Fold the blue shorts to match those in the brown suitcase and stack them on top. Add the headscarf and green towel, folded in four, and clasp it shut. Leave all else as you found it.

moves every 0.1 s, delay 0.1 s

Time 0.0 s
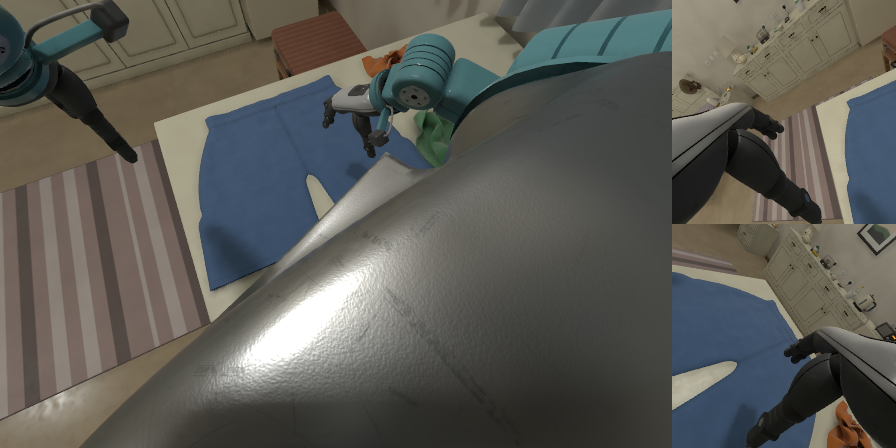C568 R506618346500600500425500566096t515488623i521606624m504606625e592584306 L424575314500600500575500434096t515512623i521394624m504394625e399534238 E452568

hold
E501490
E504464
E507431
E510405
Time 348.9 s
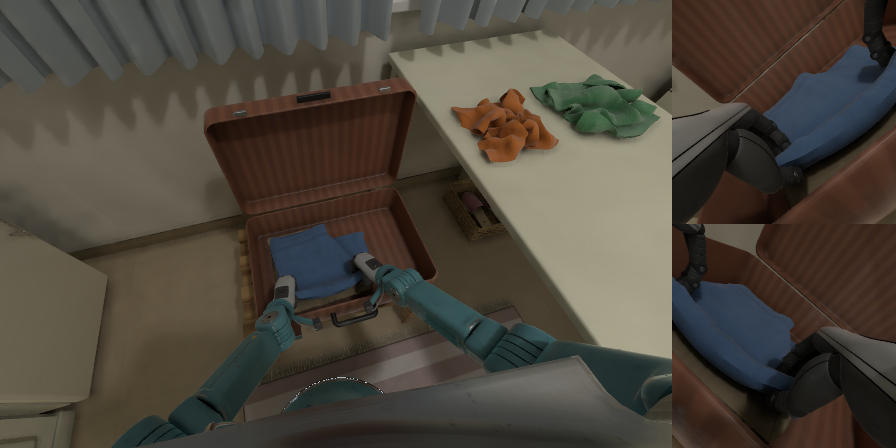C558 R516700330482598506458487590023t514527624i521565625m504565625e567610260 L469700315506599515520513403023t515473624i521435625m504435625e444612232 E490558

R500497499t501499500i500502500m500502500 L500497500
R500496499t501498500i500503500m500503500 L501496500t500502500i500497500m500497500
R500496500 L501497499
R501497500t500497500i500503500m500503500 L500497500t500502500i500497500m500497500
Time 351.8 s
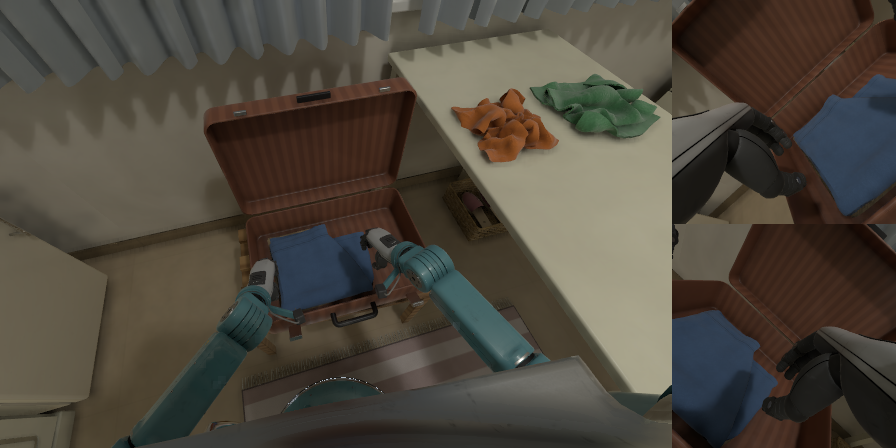C558 R523663330488599511462485591038t515520624i521574625m504573626e578611242 L460665311502599516519515403038t515480624i521427626m504426625e425611217 E490558

R507473502501502498500t500499500 L489477498e484496500
R507474502501502498500i500501500 L489477498500500502500t500501500i500499500m500499500
R507474502502502498500 L489477497500500502500
R507474502502502498500t500499500m500501500 L489476497501501502500t500501500
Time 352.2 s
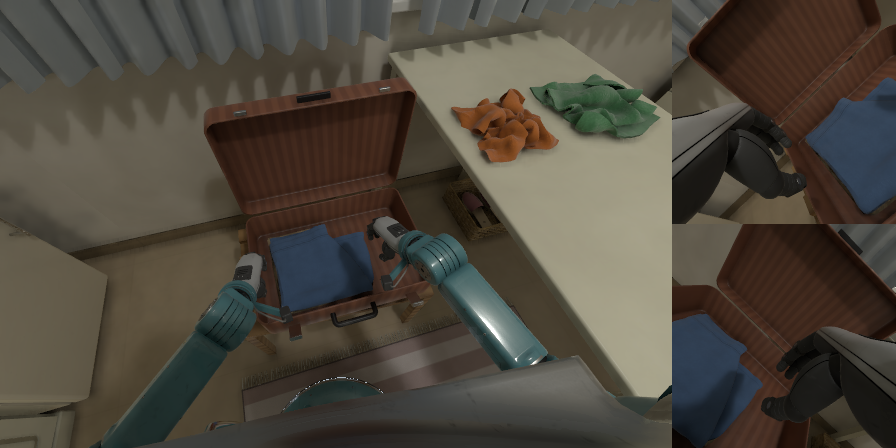C558 R526652331491599514465484592040t515520624i521574625m504574626e580610242 L456656311500599516518516403039t515480624i521426626m504426626e421610217 E490558

R507474502501502498500 L489476498
R506475502501502498500 L489479498500500502500
R504485501 L494487499500500501500
R501495500 L498495500
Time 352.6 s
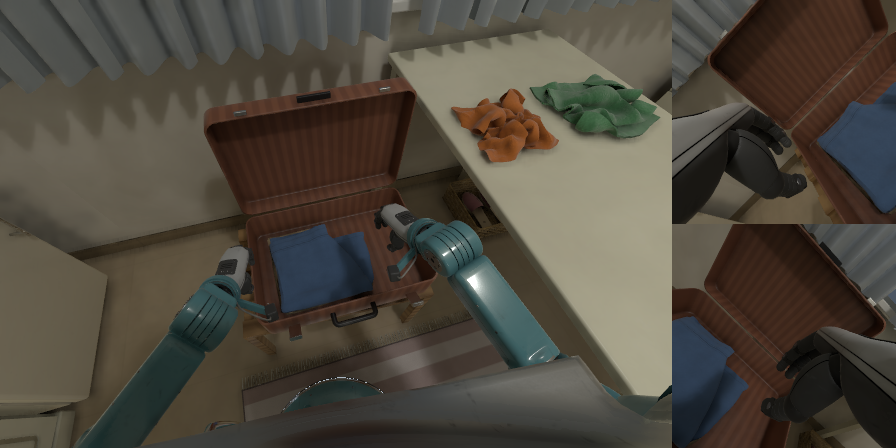C558 R529640332494598516467482593041t515519624i521575625m504575626e581610243 L451645309497599517517517403041t515481624i521425626m504425626e416609216 E490558

hold
hold
R498485502t500499500 L498488502t500501500
R497470504 L496475504
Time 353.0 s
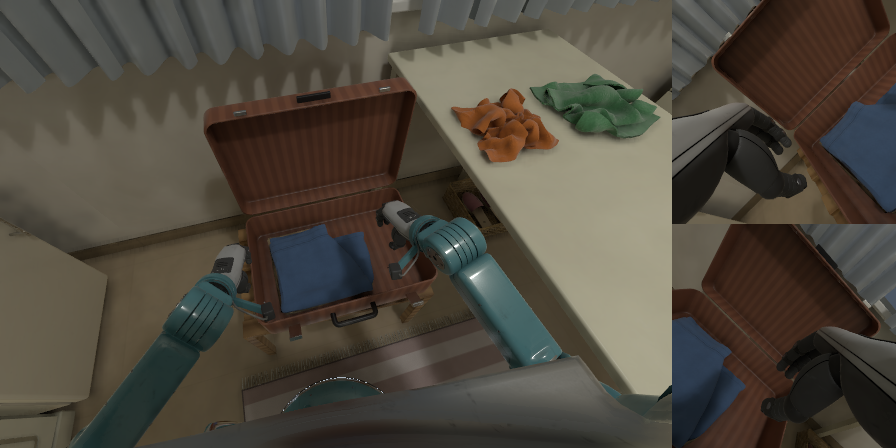C558 R529640332494598516467483593041t515519624i521575625m504575626e581610243 L451645309497599517517517403041t515481624i521425626m504425626e416609216 E490558

R496463505 L496469505e493498513
R496464505i500501500 L496469505i500499500m500499500
R496464505 L496470505
R496464505t500499500m501501500 L496470505t500501500
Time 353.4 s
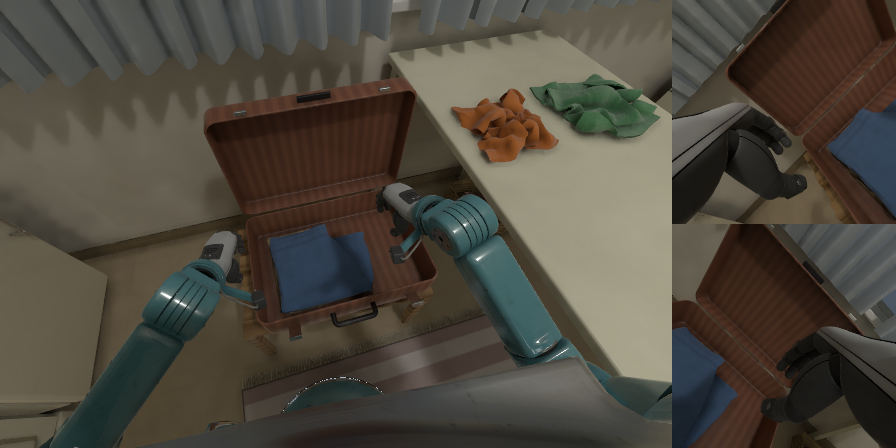C558 R527624334494598516467483593042t515518624i521575625m504575626e578610252 L449631311497599517517517403042t515482624i521425626m504425626e413608222 E490558

R496464505 L496469505
R496464506i500501500 L495469505i500499500m500499500
R500468511502499501500t500499500 L490471507502501501500t500501500
R504472517505498502500t500498500i500501500m500501500 L484473510505502501500t500502500i500498500m500498500
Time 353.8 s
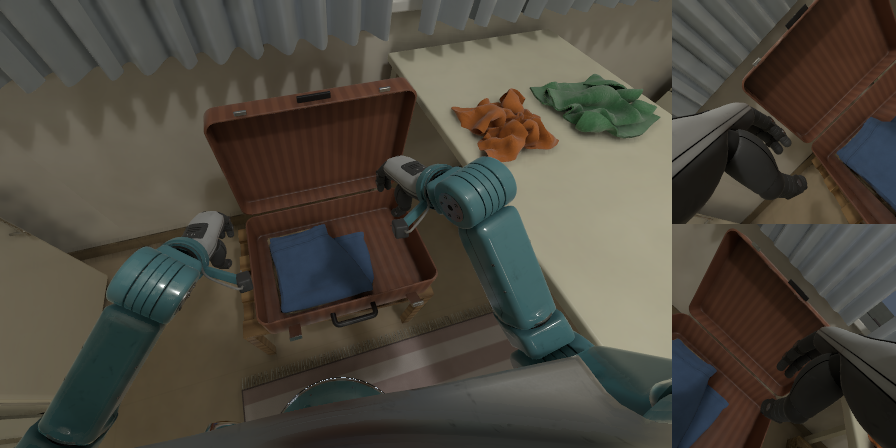C558 R526610336494598516467483593043t515518624i521576625m504576626e575609261 L447620313497599517517517403043t515482624i521424626m504424626e413608228 E490558

R507475520506497503500i500501500 L480474511506503501500
R507476522507497503500i500502500m500502500 L478475511507503501500
R508477523507497503500 L477475512508503501500e478488502
R508477523507497503500t500499500m500502500 L477475512508503500500t500501500i500499500m500499500e478487502
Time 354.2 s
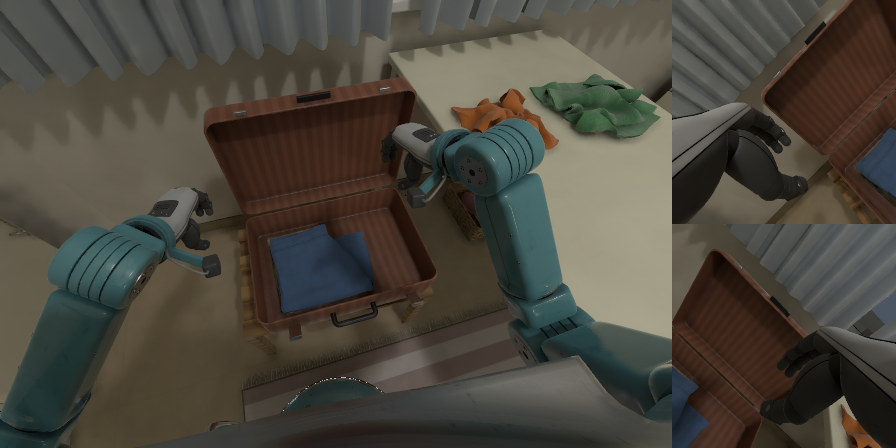C558 R528599344490596524464474590046t515516624i521577625m505577626e576606269 L439608318497597525513525404046t515484624i521423626m504422626e407604231 E490558

R508476523507497503500i500501500 L477475512507503500500e480487502
R508476523507497503500t500498500i500501500 L477474513507503501500t500502500i500498500m500498500e482487502
R508476523507497503500 L477474513507503501500e483487501
R508477523506497503500t500498500i500502500m500501499 L478475512507503501500t500502500i500498500e483487500
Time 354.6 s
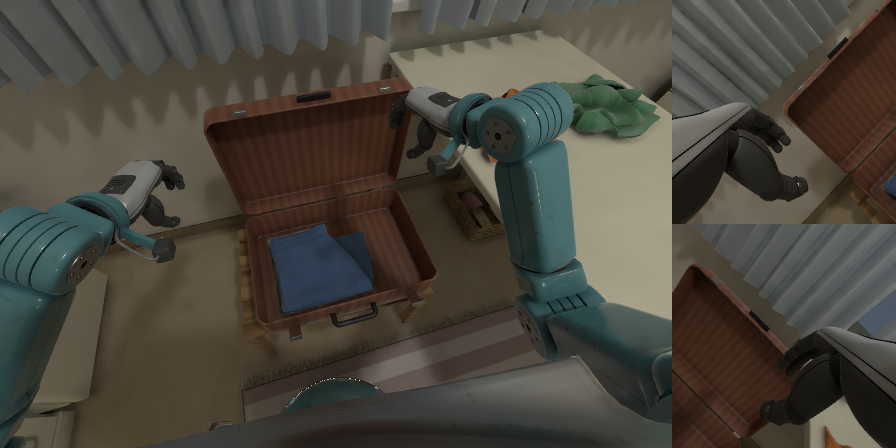C558 R531587356483593534461462584049t515515624i521579625m505579626e579601278 L428596325497593537507537407049t515485624i521421626m504421626e396597232 E490558

R508477523506496503500 L478475512508502501500e483487500
R507478521507497503500i500501500 L479477511507502501500e485488499
R504486513 L487486507504502500500
R502495504502499500500 L495494502502501500500
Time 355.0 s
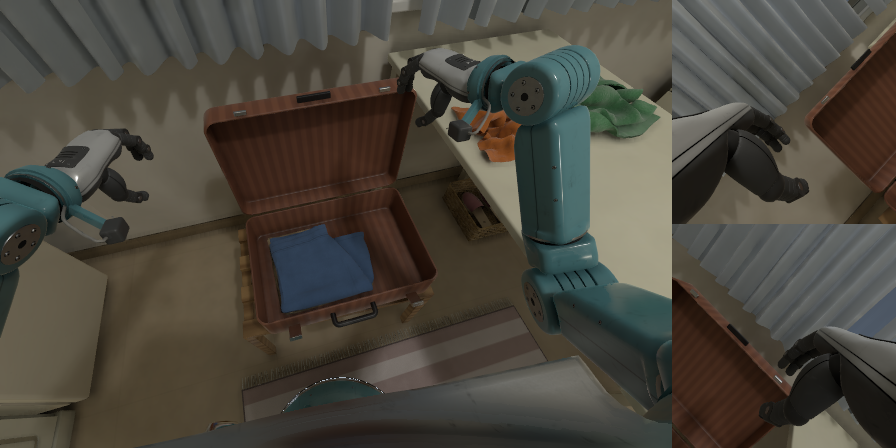C558 R534579364478589541459454579051t515514624i521580625m505580625e580598282 L420586329498589545504545411051t515486624i521420626m504420626e391593232 E490558

hold
R500501500500500500500
B500500499
B502496493
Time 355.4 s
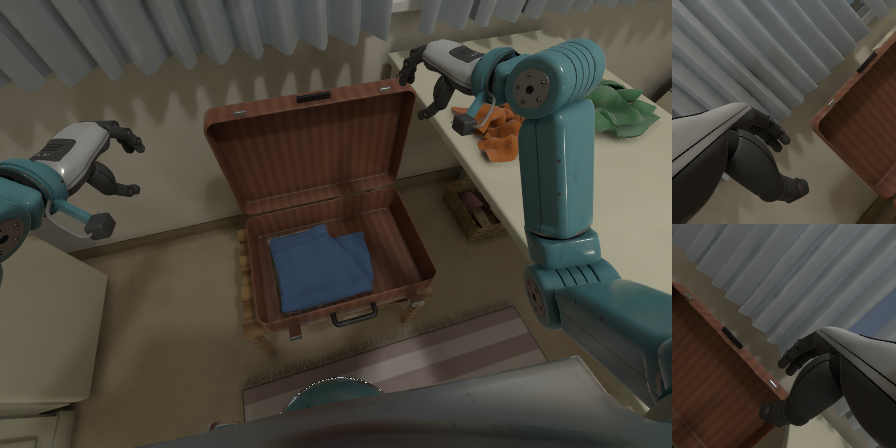C558 R534577366478588542459453578052t515513624i521580625m505580625e581597283 L419585330498588547503547412051t515486624i521420626m504420626e390592232 E490558

B507490481
B512483468
L502501502 B515477456
B518471445
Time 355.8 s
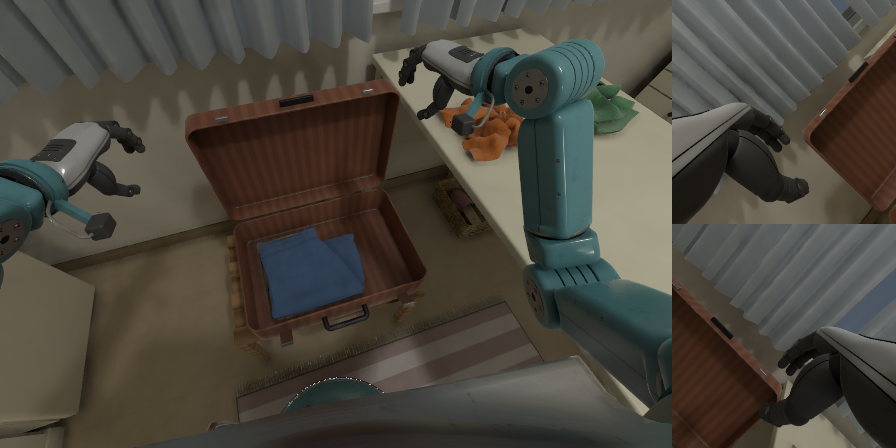C558 R535577366478588542459453578052t515513624i521580625m505580625e581597283 L419585330498588547503547412051t515486624i521420626m504420626e390592232 E490558

B521467437
B522464431
B523462428
L500499499 B523461427
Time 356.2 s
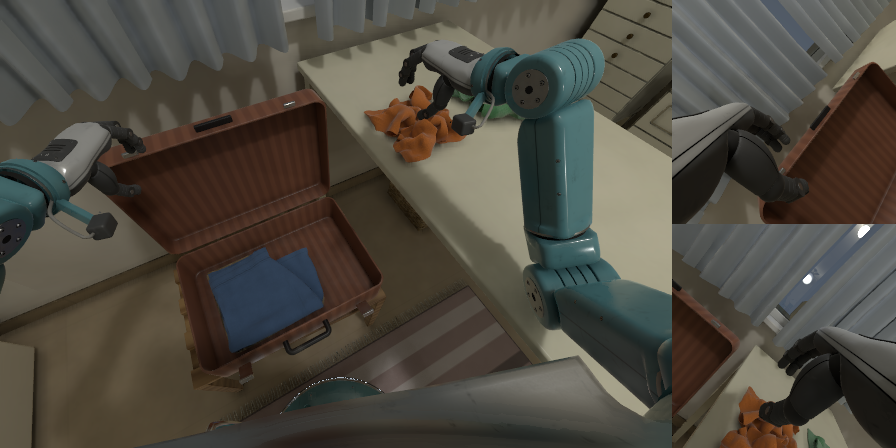C558 R535577366478588542459453578052t515513624i521580625m505580625e585597282 L419585330498588547503547412051t515486624i521420626m504420626e393592237 E490558

B523463429
B522465434
B519469441
B516474449
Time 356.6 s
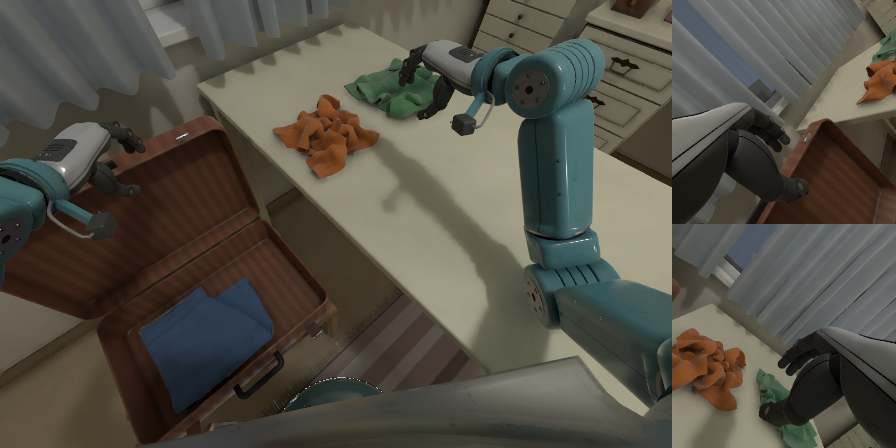C558 R534577366478588542459453578052t515513624i521580625m505580625e581597283 L419585330498588547503547412051t515486624i521420626m504420626e390592232 E490558

B513479460
R499499499 B510486472
B505493485
hold
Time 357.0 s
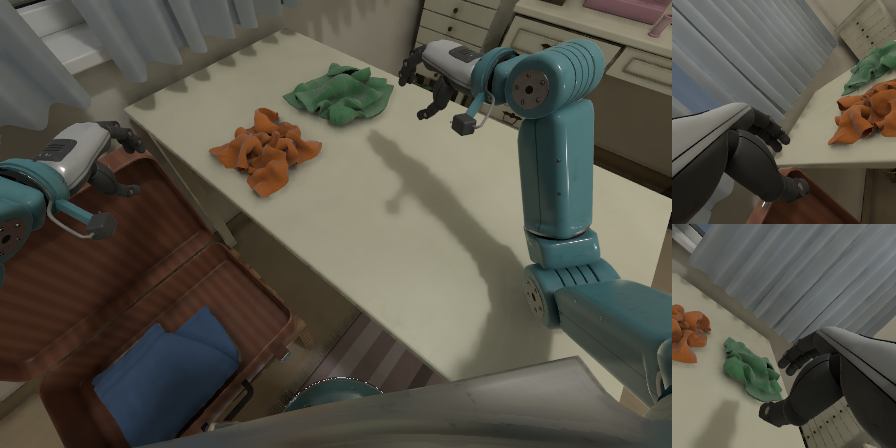C558 R534578366478588542459453578052t515513624i521580625m505580625e581597283 L418585330498588547503547412051t515486624i521420626m504420626e390592232 E490558

hold
hold
hold
hold
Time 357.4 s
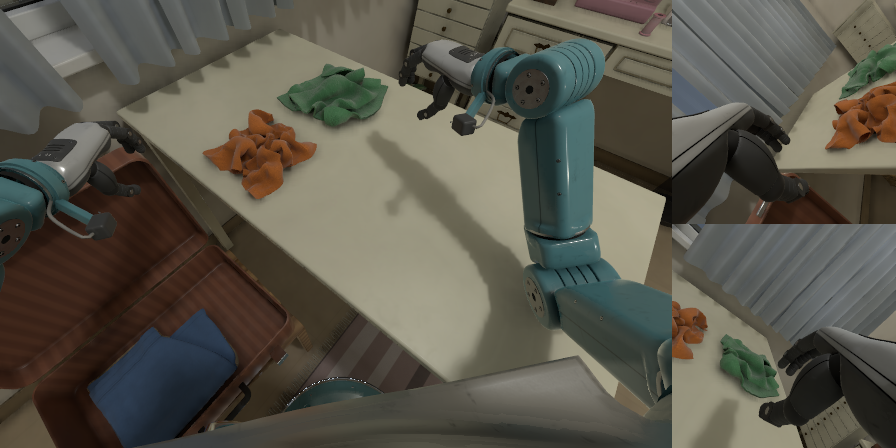C558 R534577366478588542459453578052t515513624i521580625m505580625e581597283 L419585330498588547503547412051t515486624i521420626m504420626e390592232 E490558

hold
R489505503498495498500t500501500 L512503503498497499500t501499500i500501500m500501500
R477510507496490496500t500502500i500498500m500498500 L523507506496493499500
R472513509495487495500t501506500i500496500m500499500 L528508508495491499500t501495500i500503500m500502500
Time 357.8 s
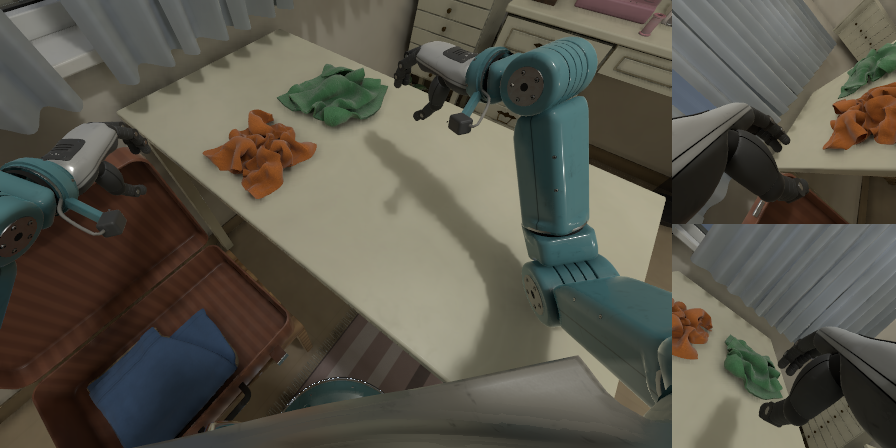C558 R530580367478590538452456576051t515514624i521580625m505580625e580596286 L423587331497590544508544411050t515486624i521420626m504421626e394595237 E490558

R472513508495487495500t500502500i500498500m500499500 L528507507495491499500t500498500m500502500
R472512507495488496500t500505499i500497499m500499500 L529507506495492499500t500495499i500504499m500502499
R472512507495488496500t501511498i500493499m500495500 L529507507495492499500t500489499i500508499m500505499
R473512508496487495500t500501500i500499500m499500500 L528508507495492499500t500498500i500502500m500502500
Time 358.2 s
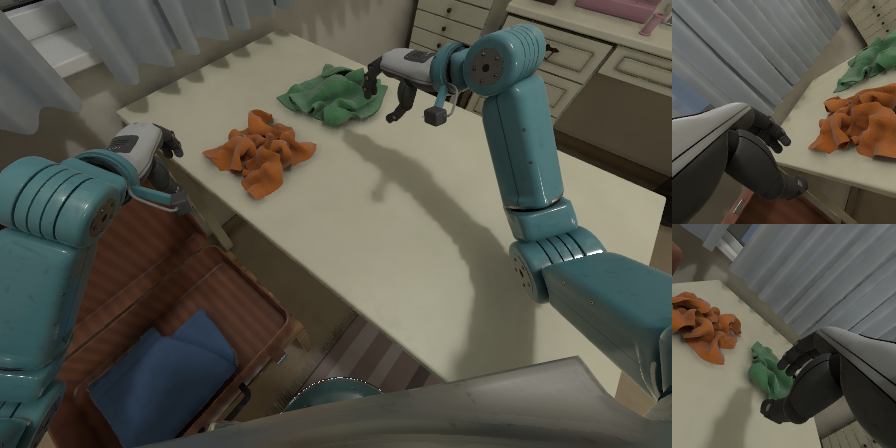C558 R518585370478594526436466568041t515520624i521575625m505577625e575591293 L435590334493593537520537409041t515480624i521425625m504424625e407599249 E490558

R473512508496487495500t500505500i500496500m500498500 L528508507495492498500t500494500i500504500m500503500
R472511508495488496500t499495501i500502501 L528508507495491498500t500504501i500498501m500500501
R472512508495488496500t500498500i500500501m500498500 L528507507495491499500t500502500i500499500
R472512507495488495500m500498500 L528507507495492499500m500501500
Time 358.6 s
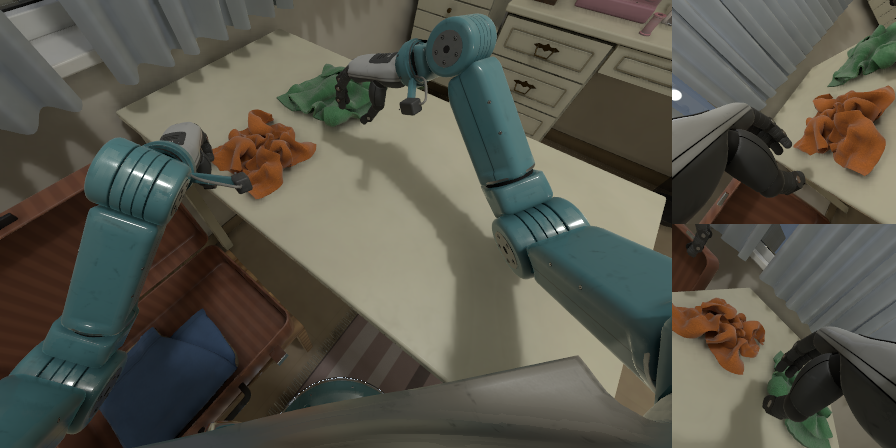C558 R507590372480597517423474559038t515522624i521574625m504576625e569586299 L446593336491595530531531410037t515478624i521427625m504425625e418600256 E490558

R472513507496488495500t500499500i500499500 L526508507495492499500i500501500
R473516507496489495500e485478516 L521512509494492498500i500501500
R475521508496491494500e484477515 L514517510492493496500
R477526509496493493500e476479512 L508520512490493495500
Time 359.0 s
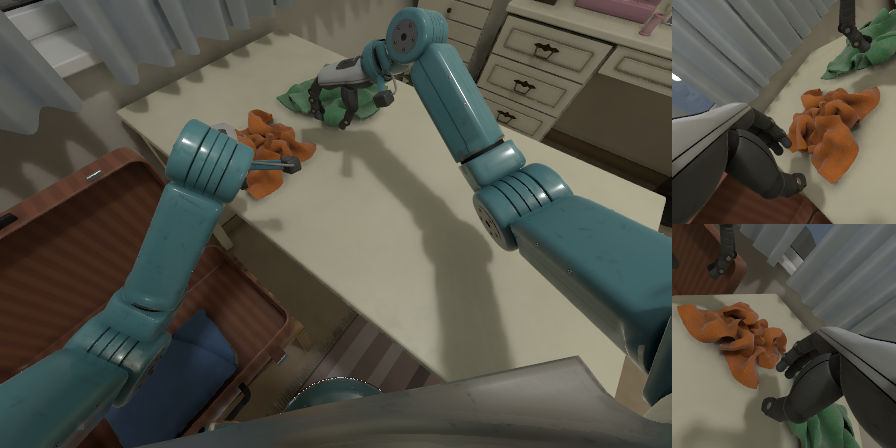C558 R495598376488599506412486545039t515520624i521573626m504574625e559576307 L456599340491598518544520412038t515480624i521427625m504426625e432599264 E490558

R476528509497494493500 L504523513489493494500
R477528508497494493500 L503523513490493494500
R479527507497495493500 L502521511491494494500
R486519504498497495500 L501514507494496496500
